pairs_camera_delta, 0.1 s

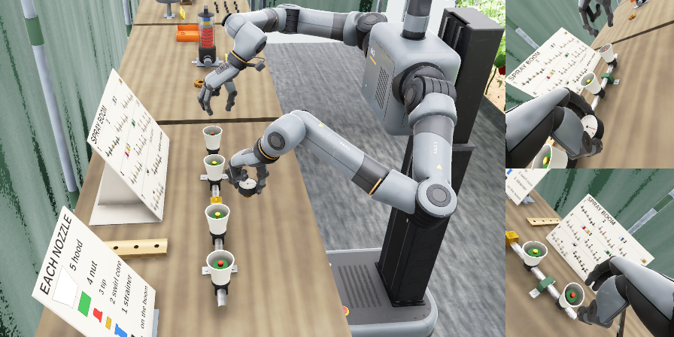R -101 -180 1435, -3 81 58, -95 17 -28, 40, tips 17 19 123, 26 75 125, 6 75 124, -13 40 66. L -11 42 1241, -1 82 57, 84 32 -44, 42, tips 16 -17 124, 26 -75 125, 6 -76 125, -13 -42 57. Base. Camera 1716, 2 -82 -57

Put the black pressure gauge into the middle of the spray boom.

R: position x=+0 y=+0 z=+0 grip=+1 thumb thumb_x=+0 thumb_y=+0 thumb_z=+0 index index_x=+0 index_y=+0 index_z=+0 middle middle_x=+0 middle_y=+0 middle_z=+0 ring ring_x=+0 ring_y=+0 ring_z=+0 | L: position x=-24 y=-8 z=-3 rotation rx=+0.0 ry=-7.7 rz=-4.6 grip=-14 thumb thumb_x=+2 thumb_y=-17 thumb_z=-3 index index_x=-1 index_y=+9 index_z=-1 middle middle_x=+0 middle_y=+9 middle_z=-2 ring ring_x=+0 ring_y=+0 ring_z=+0 | base forward=+0 left=+0 turn_left=+0.0
